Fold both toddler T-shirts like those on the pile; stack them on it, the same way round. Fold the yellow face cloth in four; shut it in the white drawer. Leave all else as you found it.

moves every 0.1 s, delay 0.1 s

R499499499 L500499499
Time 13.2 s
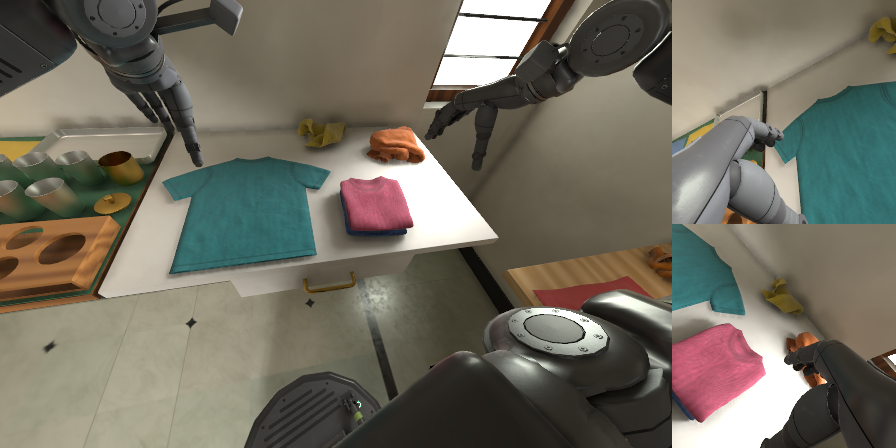C550 R560557350500600500451500587096t515488623i521606624m504606625r487607622l472604602e622521271 L442554338500600500549500413096t515512623i521394624m504394625r487393622l472396602e402531262 E470542

B504503495
B513510481
R498498499 B525518463
B535525449
L494502502 B542530440
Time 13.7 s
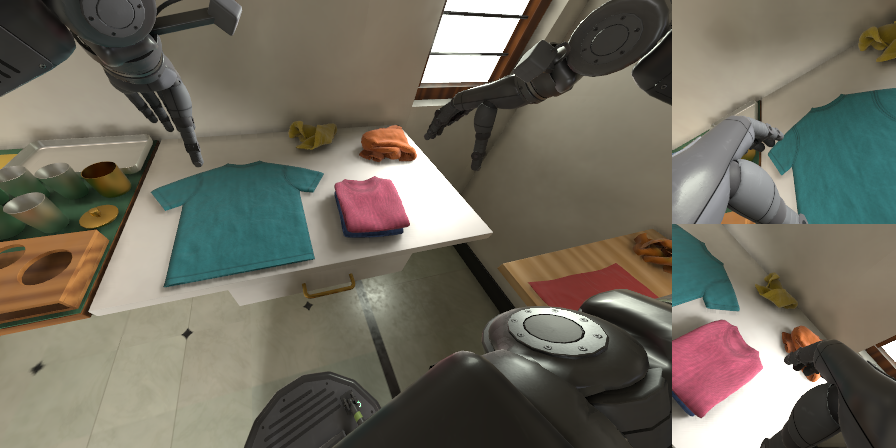C550 R559556350499600500451500587096t515488623i521606624m504606625r487607622l472604602e621521272 L441553338500600500549500413096t515512623i521394624m504394625r487393622l472396602e400531262 E470542

R497500502 B544531438
B541528442
B532523453
B521516468
B509507486
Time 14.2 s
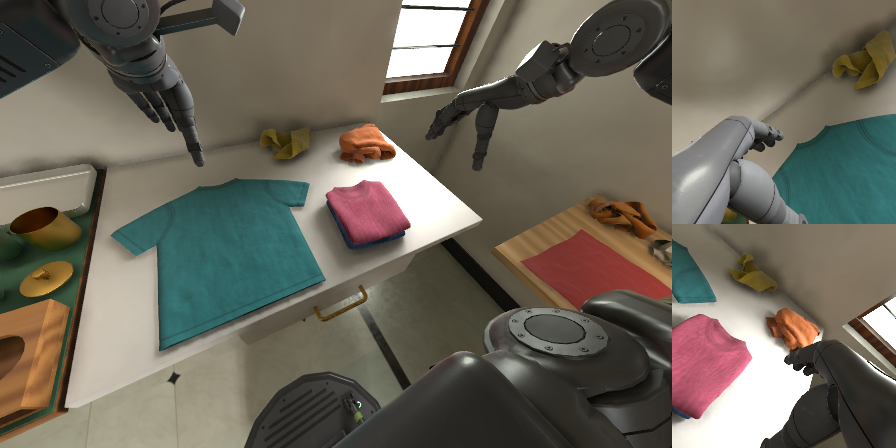C550 R561557350500600499451501587096t515488623i521606624m504606625r487607622l472604602e624521269 L443554338500600499549499413096t515512623i521394624m504394625r487393622l472396602e403531261 E470542

hold
hold
hold
hold
hold
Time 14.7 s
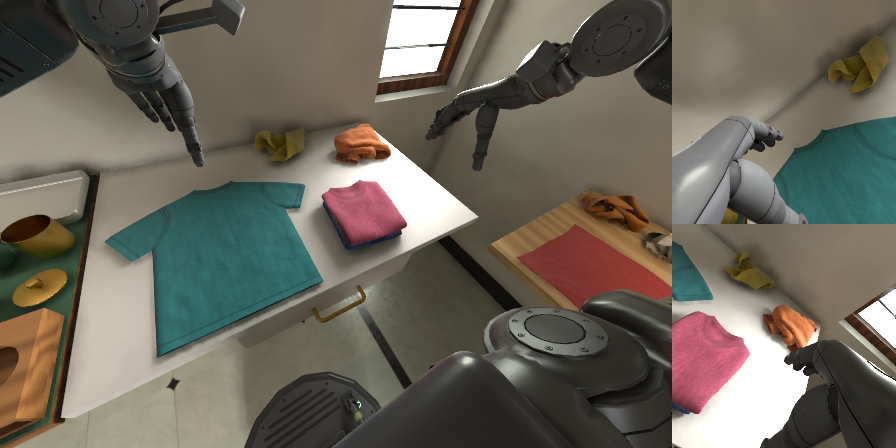C550 R560557350500600500451500587096t515488623i521606624m504606625r487607622l472604602e622521271 L442554338500600500549500413096t515512623i521394624m504394625r487393622l472396602e401531262 E470542

hold
hold
hold
hold
hold
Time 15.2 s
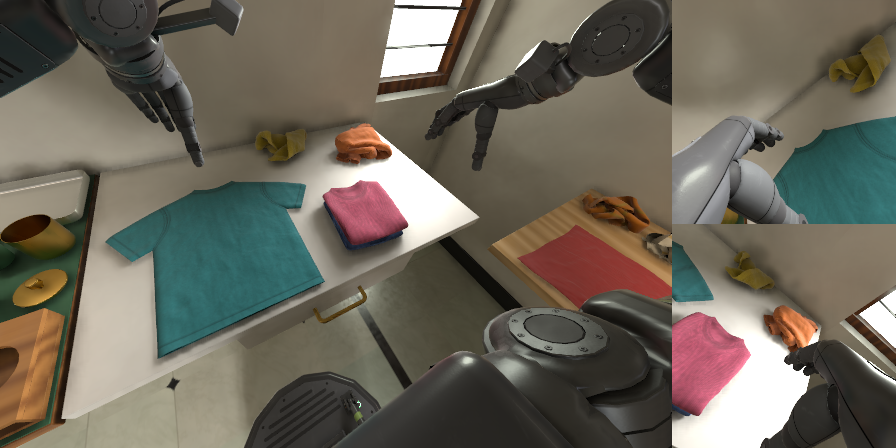C550 R560557350500600500451500587096t515488623i521606624m504606625r487607622l472604602e622521271 L442554338500600500549500413096t515512623i521394624m504394625r487393622l472396602e402531262 E470542

hold
R500494498e502501502 L500494498e503503502
R500486497e505500504 L500485497e506502504
R500477497501500501500e506495506 L501476497501500500500e509498504
R500471497e506490507 L501471497e511493503
R500469498e504487508 L500470498e513490502
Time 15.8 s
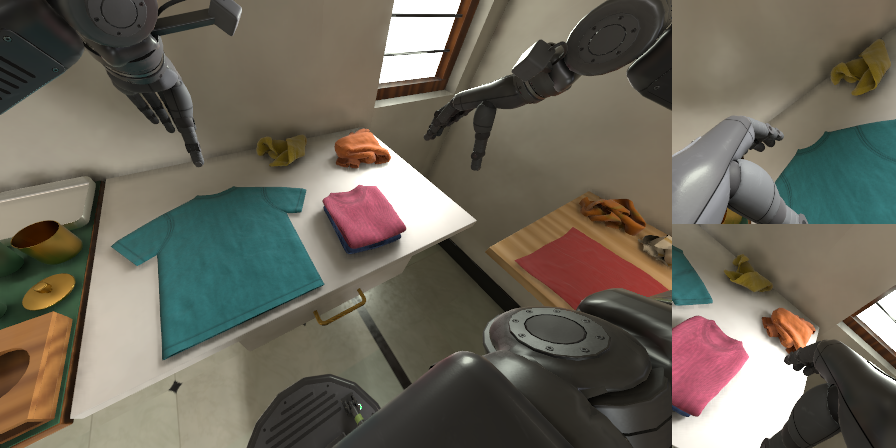C548 R559556353499600500451499587096t515488623i521606624m504606625r487607622l472604602e623525275 L441553340500600501549501413096t515512623i521394624m504394625r487393622l472396602e403536265 E470542

R499474499e503486508 L499474499e511488501
R499478500e502486507 L499478500e510488501
R499479500e502486506 L499479500e509488500
R499478500e502486506 L499479500e510488501
R499477499e502486507 L499479499e511489501
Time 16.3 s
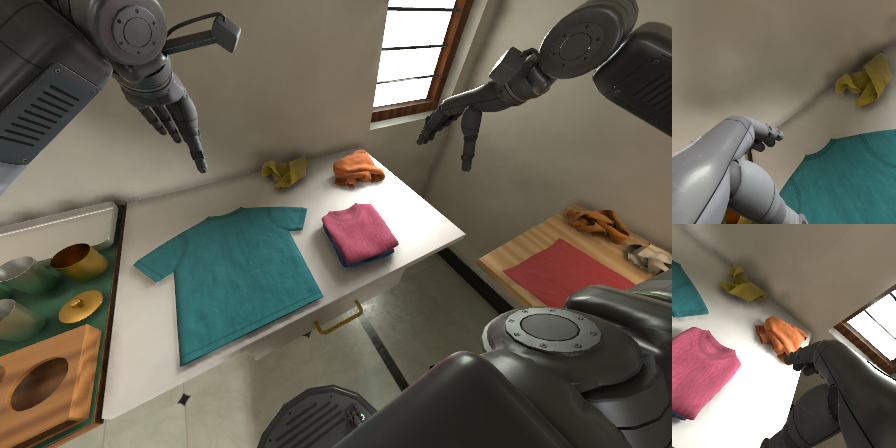C546 R555557358499600500450499587096t515488623i521606624m504606625r487607622l472604602e621531285 L437553345500600500550500413096t515512623i521394624m504394625r487393622l472396602e404543271 E470542

R499480499500500499500e501485506 L499482499e511492501
R498486500e501486504 L499488500e510497502
R498494500e500493503 Le509504503
L498500500499500500500
hold
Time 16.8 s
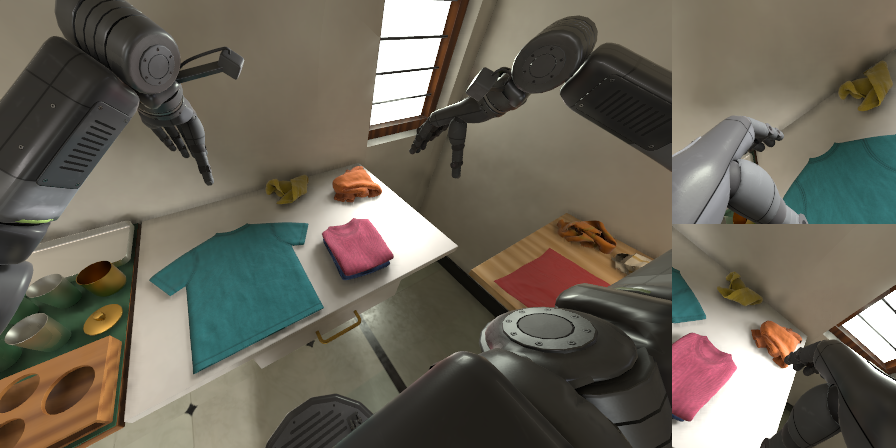C544 R553561362500600500450500587096t515488623i521606624m504606625r487607622l472604602e619537291 L435558349500600500550500413096t515512623i521394624m504394625r487393622l472396602e406553275 E470542

R499498499500500500500
hold
hold
E510503
E535509
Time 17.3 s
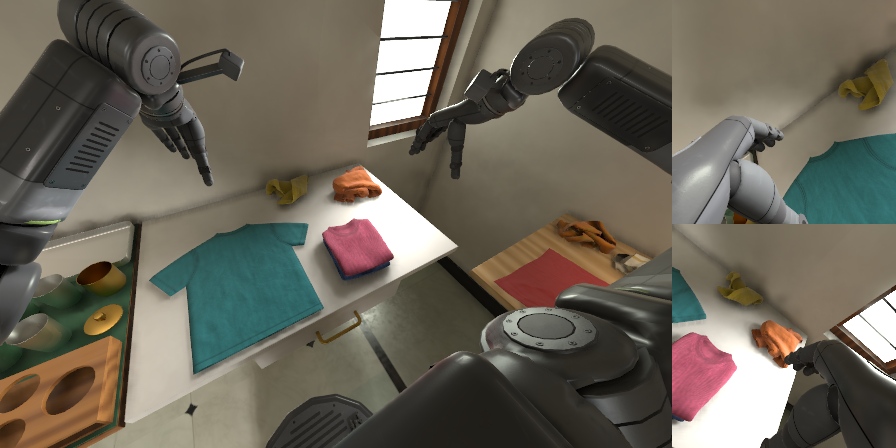C544 R553561362500600500450500587096t515488623i521606624m504606625r487607622l472604602e619537290 L435558349500600500549500413096t515512623i521394624m504394625r487393622l472396602e406552275 E470543

E563516
E579520
E573518
E548512
hold
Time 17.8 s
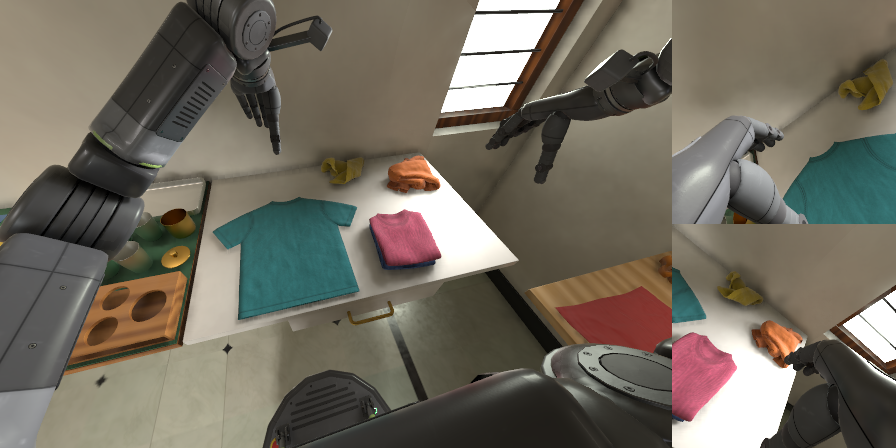C549 R592559339500600500481500598096t515488623i521606624m504606625r487607622l472604602e632535250 L476556365500600500519500402096t515512623i521394624m504394625r487393622l472396602e426550303 E489547

hold
hold
hold
hold
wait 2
Re502510503
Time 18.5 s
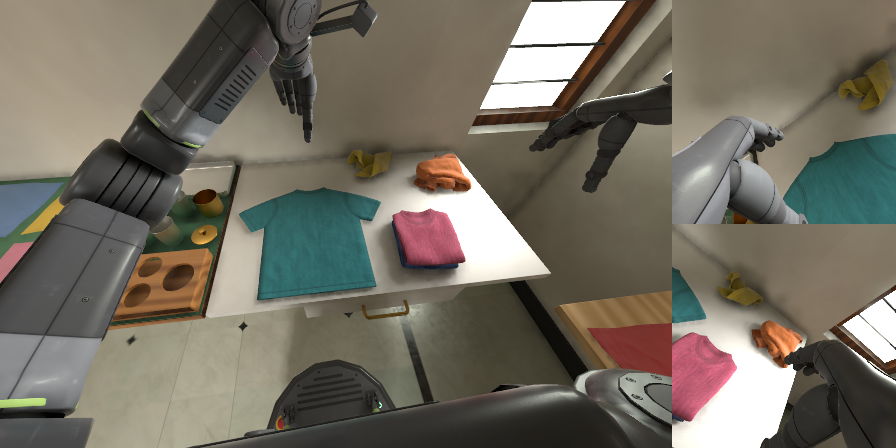C550 R598559334500600500486500599096t515488623i521606624m504606625r487607622l472604602e633535243 L483556366500600500514500401096t515512623i521394624m504394625r487393622l472396602e429550307 E492548

Re503517508
Re503520510
Re502516509
R499499499e501514508
Re501511506
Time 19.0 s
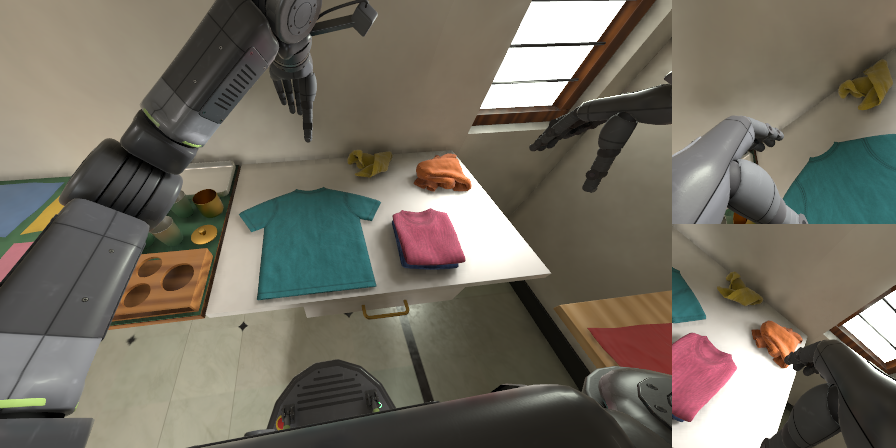C550 R598558334500600500486500599096t515488623i521606624m504606625r487607622l472604602e634543247 L483555366500600500514500401096t515512623i521394624m504394625r487393622l472396602e429550307 E492548

R498499499t500501501i500499501m500498500r500498500l500499501 Lt500499500i500501500m500502500r500502500l500501501
R490498497500498500500t500507501i500493501m500493500r500493500l500495503e500506506 L495499498500502500500t500493501i500507501m500507500r500507500l500505503
R479500495500495500500t500511501i500488501m500488500r500488500l500492504 L491500498500504500500t500489501i500512501m500512500r500512500l500508504e489500498
R463500492500492500500t500515501i500486501m500488500r500488500l501492504 L484500497500506500500t500485501i500514501m500512500r500512500l500508504e480498496
R451500490500489500500t500513500i500488500m500488500r500488500l501492504 L479500497501508500500t500487500i500512500m500512500r500512500l501508504e471494493
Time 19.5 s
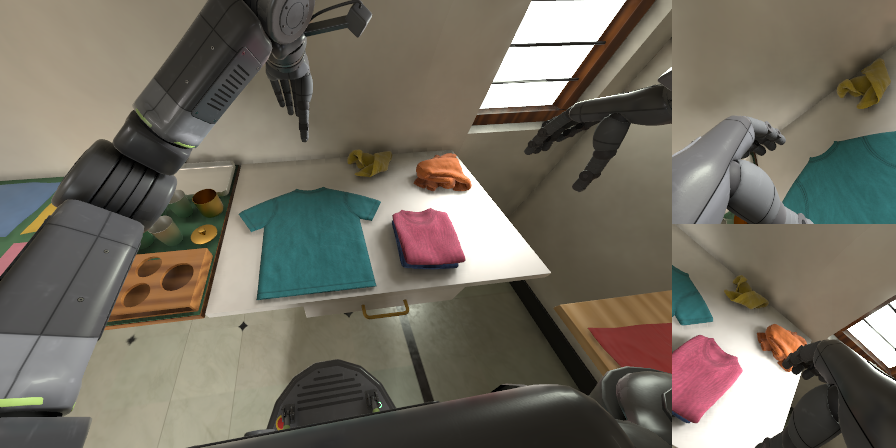C550 R590559333500600500480500598081t515499624i521594626m504595625r488596622l472597606e634546251 L480555365500600500509500400081t515501624i521406625m504405625r488404622l472403606e425550306 E492548

R445502488500487500500t500512500i500489500m500488500r500488500l501493503 L477503497500510500500t500488500i500511500m500512500r500512500l501507503e470495492
R445504488500487500500t500513500i500489500m500488500r500488500l500491502 L477504497500511499500t500487500i500511500m500512500r500512500l501509502e471502491
R446505488500487500500t500507500i500489500m500488500r500488500l500489501 L478505497500511499500t500493500i500511500m500512500r500512500l500512501e476507492
R448507489500487500500t500505500i500495500m500495500r500495500l500489500 L479507498500511500500t500495500i500505500m500505500r500505500l500511500
R448508489500487500500t500503500i500496500m500495500r500496500l500496500 L479508498500510500500t500497500i500504500m500505500r500504500l499504500
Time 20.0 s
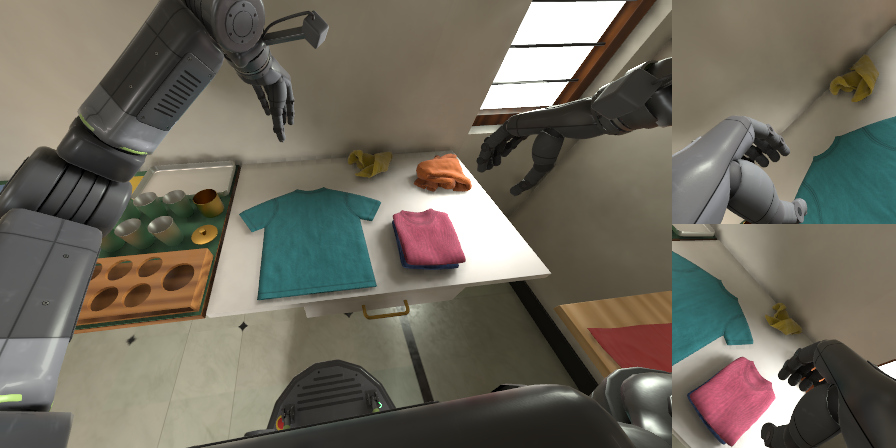C550 R564561327500600500459500591049t515514624i521578626m504579625r488579622l473582609e630554269 L470558364500600500491500400049t515486624i521422626m504421625r488421622l473419609e412551302 E492548

R450509489500487500500t500503500l500497500 L480509498500510500500r500502500l500502500
R450510489499487500500t500501500i500498500m500499500 L480510498500510500500t500499500m500501500
R451511489500487501500t501511499i500493499m500496499e479511536 L480511498500511500500t500489498i500507499m500503499
R452513489500487501500t500501500i500500499m500499500e477509534 L480513499500511500500t500499500i500501500m500501500
R453514489500487500500i500501500e476509533 L481513499500511500500i500499500m500501500
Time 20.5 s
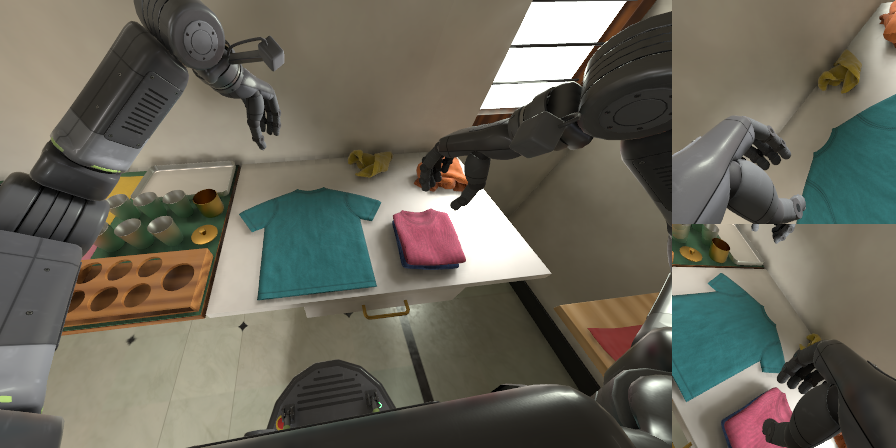C550 R540567322500600500439500580037t516521624i521572625m504575625r488577622l473579609e620560288 L460564364500600500473500404037t515479624i521428625m504425625r488423622l473421609e403557297 E492548

R454515490500487500500m500502500e472511533 L482514499500510500500t500504501m500499501
R455515490500487500500m500501500 L482515499500510499500m500499500
R456516490500487500500 L483517499500510499500e490517491
R456517491500487500500 L483517500500510500500
R457518491500487501500 L484518500500511500500
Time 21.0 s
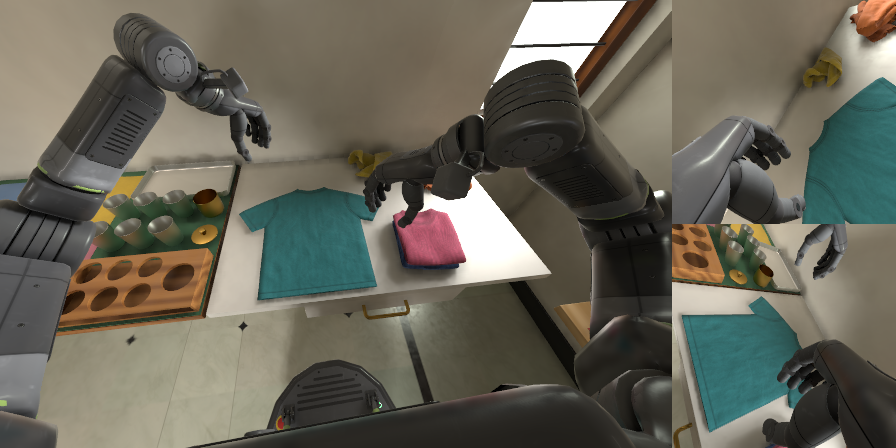C550 R518576318501600500423501564044t515517624i521576625m504576625r488577622l473579609e605566304 L452573364500600500456500410044t515483624i521424625m504424625r488423622l473421609e397565292 E492548

R459519491500487501500 L484519500500511500500
R460520491500487500500 L484520500500510500500
R460520492501487500500 L485520500500510500500
R461521492501487501500 L486521500500510500500
R462521493500487501500 L486522501500510500500
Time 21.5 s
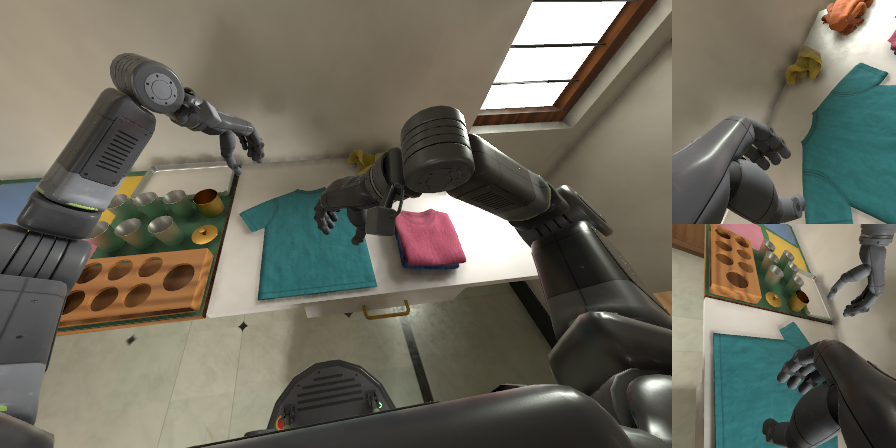C550 R497586314500600500410500545044t515517624i521576625m504576625r488577622l473579609e589573312 L444583365500600500440500420044t515483624i521424625m504424625r488423622l473421609e393570288 E492548

R464522493500487500500 L487522501501510500500
R464522493500487500500 L488523501501511500500
R464523493500487501500 L488524501500511500500
R465523494500487501500 L488524502500510500500
R466523494501487501500 L488524501500510500500
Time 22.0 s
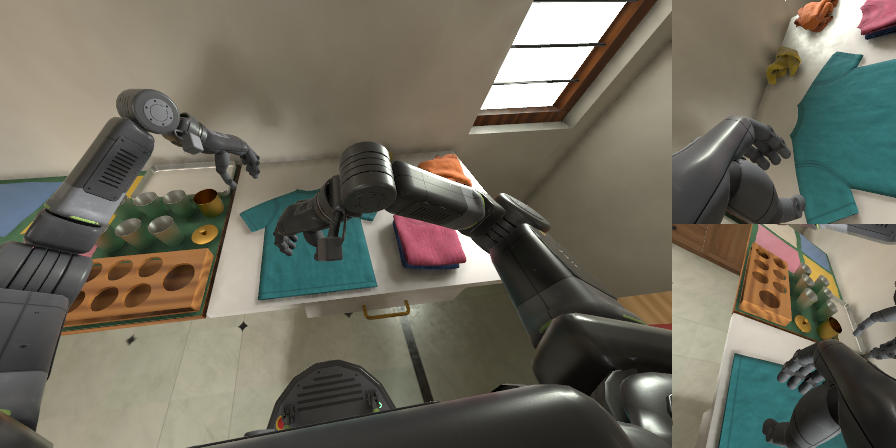C550 R479598311500600499403501523044t515517624i521576625m504576625r488577622l473579609e574581315 L438595366500600500427500432044t515483624i521424625m504424625r488423622l473421609e392576285 E492548

R467524494501487501500 L489524501500510500500
R468525494500488500500 L490526502500510500500
R469527494500489500500 L491529503500510500500
R470530495500490501500 L491535503500510500500
R472535496500491501500 L491540503500510500500
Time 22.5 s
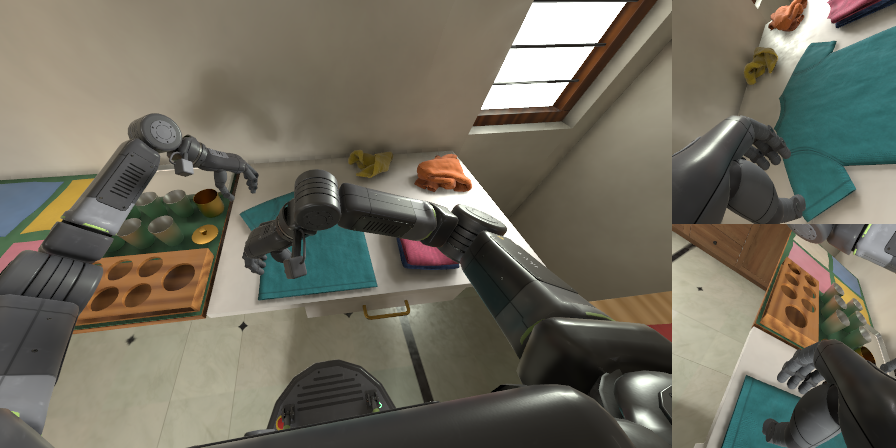C550 R462612309501600500400501502044t515517624i521576625m504576625r488577622l473579609e560588315 L432610367501600500416500446044t515483624i521424625m504424625r488423622l473421609e394581284 E492548

R478532496500492501500e484508497 L493537503501508501500
R484525497501494501500e489503499 L496529502501506501500
R492514498501497501500 L499516501
L501506500500501500500
R501500499500500500500
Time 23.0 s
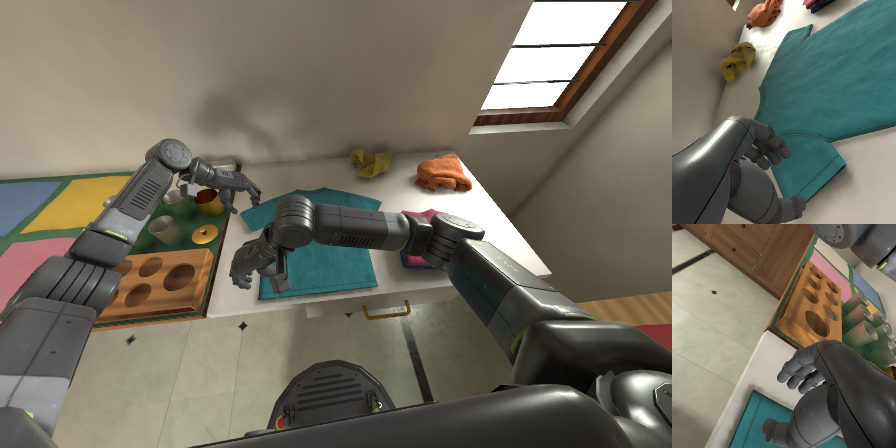C550 R455623308500600500400500494044t515517624i521576625m504576625r488577622l473579609e555590314 L430623369500600500411500454044t515483624i521424625m504424625r488423622l473421609e397584285 E492548

hold
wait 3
R502497499 L501497499
hold
hold
R501499499
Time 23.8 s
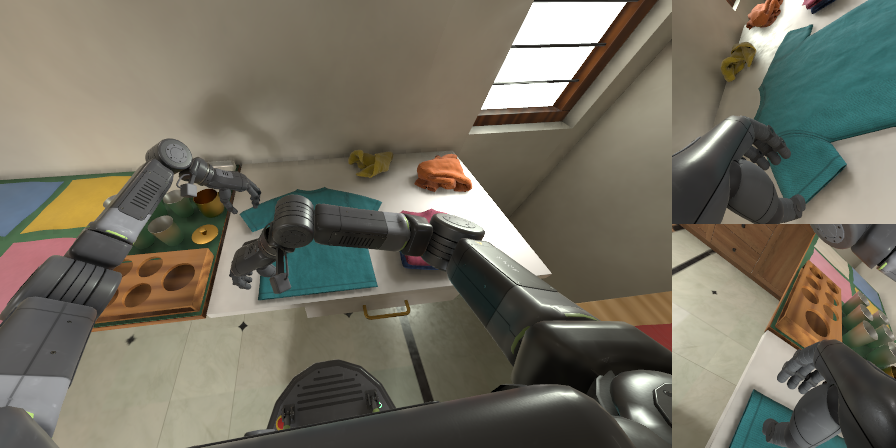C550 R455622308500600500400500494044t515517624i521576625m504576625r488577622l473579609e555590314 L430623369500600500411500453044t515483624i521424625m504424625r488423622l473421609e397584285 E492548

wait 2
R501502499 L501501498
R502505499 L502505498500500499500
R502509499 L502509499501500498500
R502511499 L502511500
R502513499 L501512500501500498500
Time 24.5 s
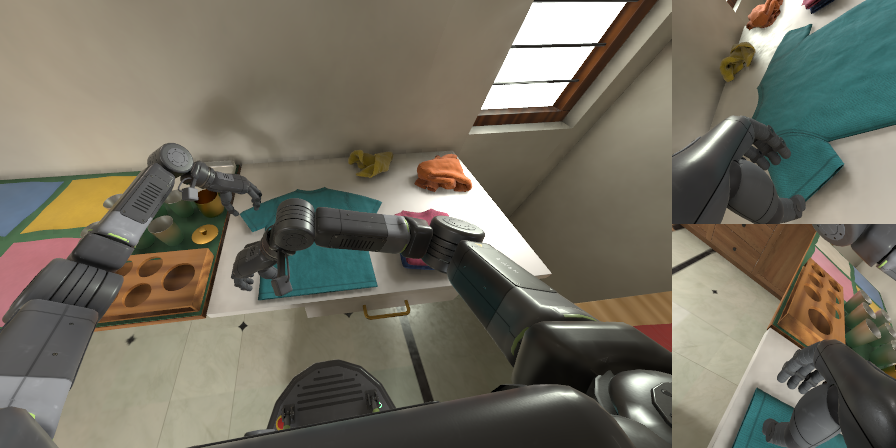C550 R455626307500600500400500494044t515517624i521576625m504576625r488577622l473579609e556592313 L430626369502600501411502454044t515483624i521424625m504424625r488423622l473421609e397586284 E492548

R502513500 L501513499501500498500
R502513500 L501512499
R501512499 L502511499501500499500
R501510499 L502509499501500499500
R501507499 L501507499
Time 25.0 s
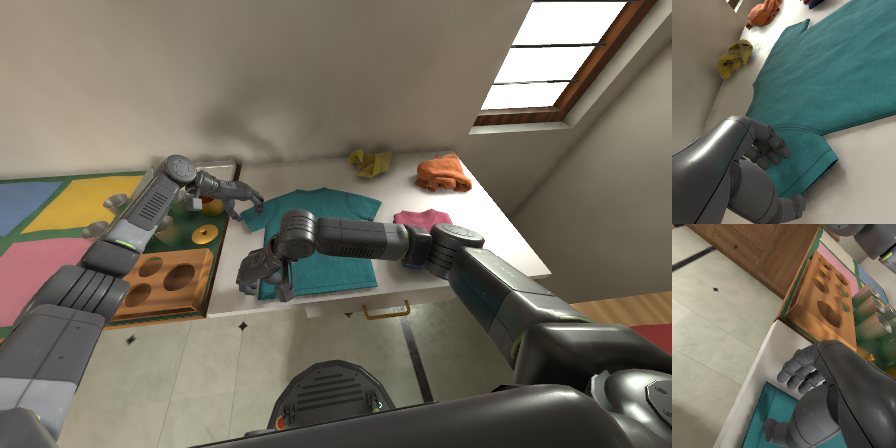C550 R456632308500600500400500494044t515517624i521576625m504576625r488577622l473579609e557595311 L431633369505600502412505454044t515483624i521424625m504424625r488423622l473421609e398589283 E492548

R501504499
R501501499 L501501499
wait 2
R501502500 L501502499
R501503499 L501503499t499500500
R501503499 L501504499
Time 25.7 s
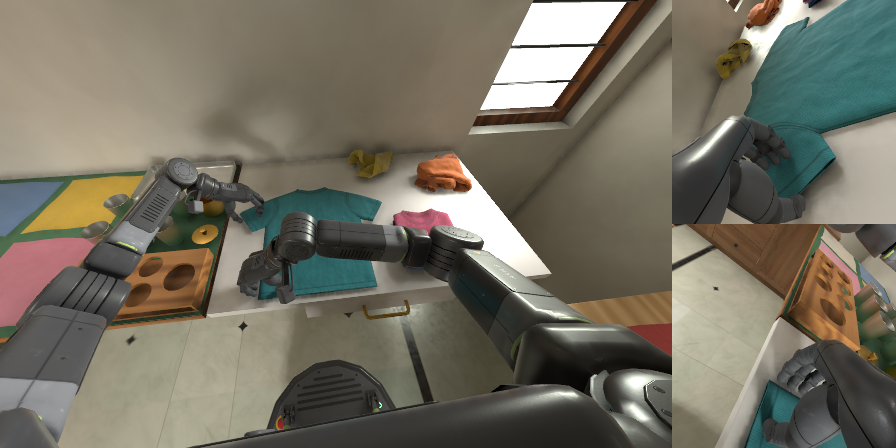C550 R455633308500600500400500494044t515517624i521576625m504576625r488577622l473579609e556595311 L430633369505600503412505453044t515483624i521424625m504424625r488423622l473421609e398589283 E492548

hold
hold
R502501500t501503500i500497500m500497500r500497500l500497500 L502501500t500498500i500503500m500503500r500503500l500502500
R504499500t500505500i500495500m500495500r500495500l500495500 L503499500t500495500i500505500m500505500r500505500l500505500
R505499500i500495500r500495500l500495500 L504499501i500505500r500505500
R505499500t500504500i500495500m500495500r500495500l500495500 L505499501i500505500m500505500r500505500l500505500
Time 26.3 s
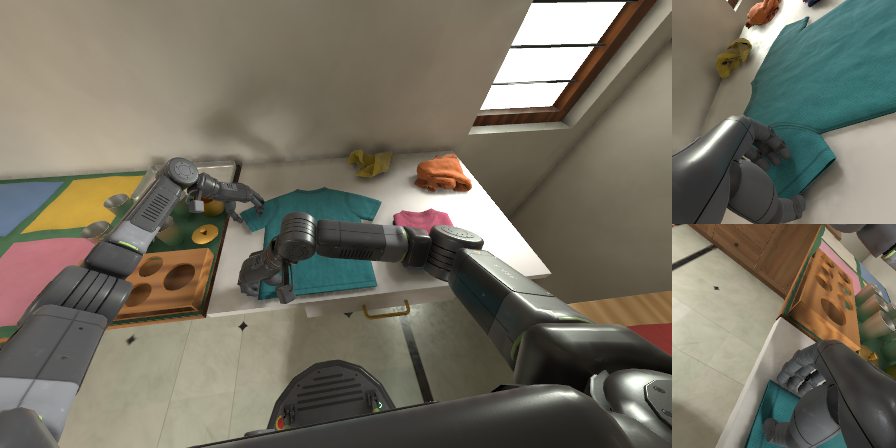C550 R456633308501600500400501494038t515520624i521572625m504573625r488574622l473576609e557595311 L431633369505600502412505453039t515481624i521427625m504427625r488426622l473424609e399589284 E492548

R504499499t500504500i500495500m500495500r500495500l500495500 L505499501t500495500i500505500m500505500r500505500l500505500
R504499499i500495500m500495500r500495500l500495500 L504499500i500505500m500505500r500505500l500505500
R504499499t500503500i500495500m500495500r500495500l500495500 L504499500t500495500i500505500m500505500r500505500l500505500
R504499500t500504500i500495500m500495500r500495500l500495500 L504499501t500495500i500505500m500505500r500505500l500505500
R504500500i500495500m500495500r500495500l500495500 L504499501t500495500i500505500m500505500r500505500l500505500
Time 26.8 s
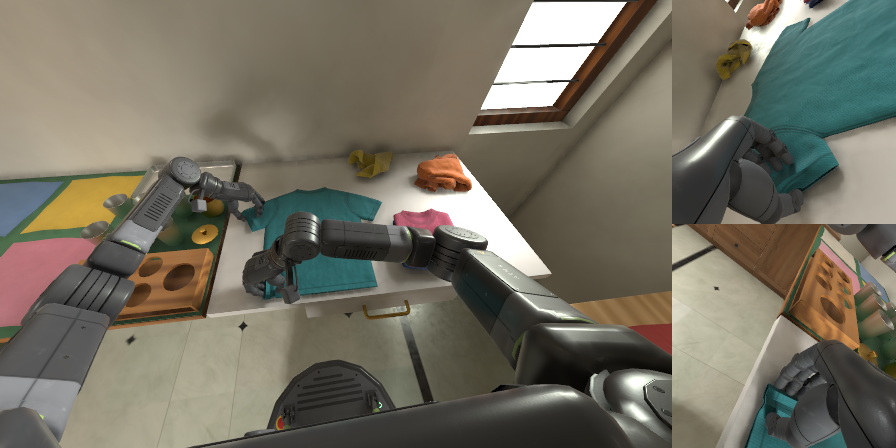C550 R458633308500600500400500494026t515525624i521565626m504566625r488567622l472568609e559595311 L433633370505600503412505454026t515476625i521435625m504434625r488434622l473431609e399589284 E492548

R505500500t500504500i500494500m500495500r500495500l500495500 L504499501t500495500i500505500m500505500r500505500l500505500
R505499499t500504500i500494500m500495500r500495500l500495500 L504499501t500495500i500505500m500505500r500505500l500505500
R504499499i500494500m500495500r500495500l500495500 L504499501t500495500i500506500m500505500r500505500l500505500
R504499499t500503501i500494500m500495500r500494500l500495500 L503499501t500494500i500506500m500505500r500505500l500505500
Rt500503501i500494500m500495500r500494500l500495500 L503499500t500494500i500506500m500505500r500505500l500505500
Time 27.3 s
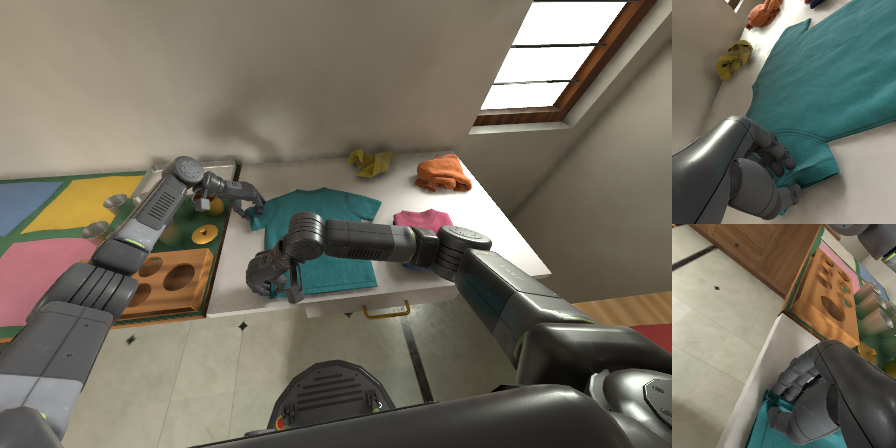C550 R459633308500600500400500494012t515531624i521557626m504558625r488559622l472560609e561595311 L434633371505600503412506454012t515469625i521442626m504442625r488441622l472439609e400589285 E492548

R503500500t500504500i500494499m500495500r500494500l500495500 Lt500494500i500506500m500505500r500505500l500505500
R502500500t500506500i500493499m500495500r500494500l500495500 L502499499t500494500i500506499m500505500r500505500l500505500
Rt500507500i500494499m500494500r500494500l500495500 Lt500494500i500507499m500505500r500506500l500506500
Rm500494500r500494499l500495500 Lt500493499m500505499r500506500l500506500
Rt500505499i500498499m500496499l501495500 Lt500492499m500506499l501505500
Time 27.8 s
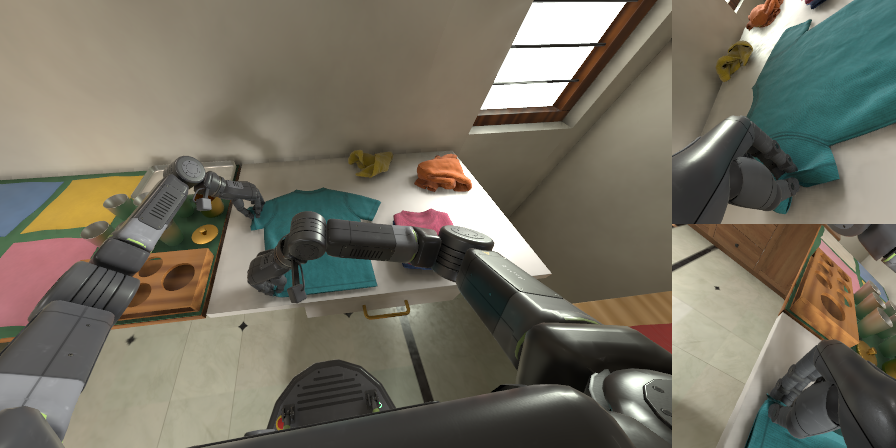C550 R460633308500600500400500494001t515535626i521550626m504551626r487550622l472553609e561595311 L435633371505600503412506454000t515463626i521448626m504448626r488449622l472447609e401589285 E492548

Rt502522493i499489496m500494497 Lt500488497i499506498m500503499
Rt504538483i497480491m501490494r500499500 Lt502471488i498515494m500506497
Rt507548472i496474486m501487492 Lt505457476i497524488m501511493
Lt507453472i497527486m501512493
Rt506547472m501487493 Lt507454472
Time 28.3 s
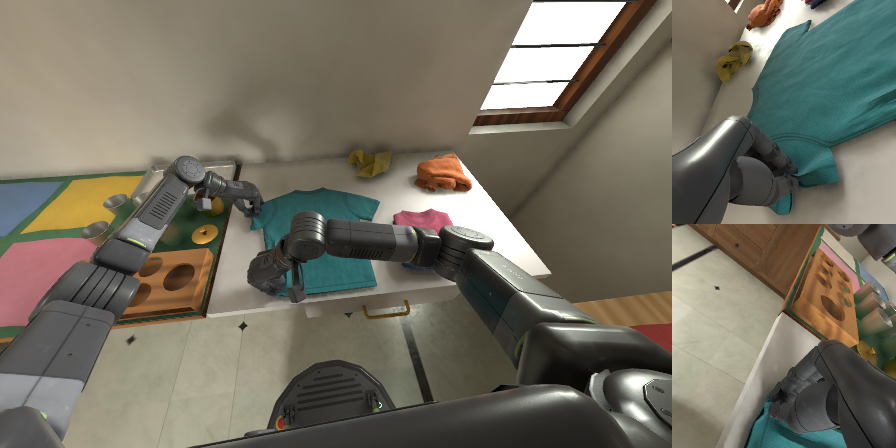C550 R460633308500600500400500494000t515536626i522549625m505549625r487547622l473549609e561595311 L434633371505600503412506454000t515461625i521449626m503451625r488453622l473451609e401589285 E492548

Rm500487493 Lm501512493
hold
Rt506547472
hold
R501500499
R501498499500500501500 L502494500500501501500
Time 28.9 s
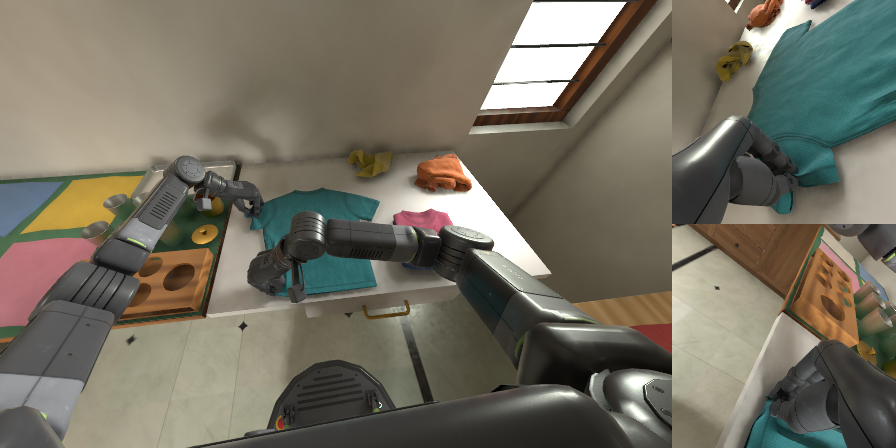C550 R460633308500600500400500494000t515537625i522550626m503546624r487547622l473549609e561595311 L434633371505600503412506454000t515460625i522449626m506450625r488453622l473451609e401589285 E492548

R502496499500500503500 L503488500500501502500e497492503
R503493499500499505500 L507480500501502503500
R504491499499499506500 L509474500501503503500
R505490499499499507500 L513473500501504504500
R506492500499499507500 L515475501501504504500
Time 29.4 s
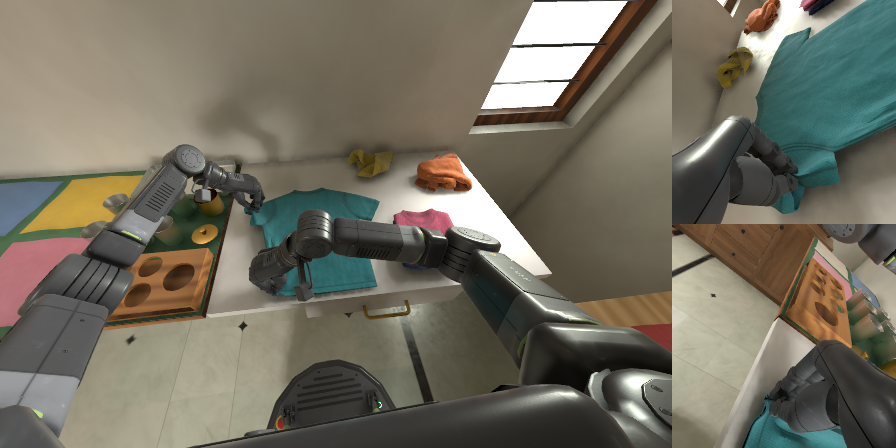C550 R461630308492600499401492493000t515537625i522550626m503546624r487547622l473549609e566596310 L437624371500600503410502457000t515460625i522449626m506450625r488453622l473451609e400585287 E492548

R507492500500499507500 L518478501501503504500
R507492500500499508500 L521479501501504505500
R508493500499499508500 L524481501501504505500
R509495500499499508500 L527483502501504505500
R509496500499499508500 L529487503502504505500
